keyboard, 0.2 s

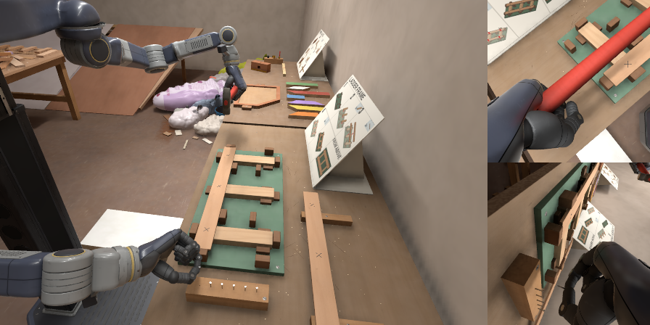R -70 497 361, 88 47 -9, 10 0 99, 0, tips 17 40 106, 19 52 108, 7 45 63, -10 43 56, -22 42 51. L -55 409 1052, -47 88 -12, -85 -41 32, 0, tips 35 -65 102, 21 -42 64, 5 -40 64, -10 -36 60, -22 -34 57. Base. Camera 573, 2 55 84, 100 -3 0

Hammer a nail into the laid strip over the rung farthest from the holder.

R> r15 w24 q1 l1
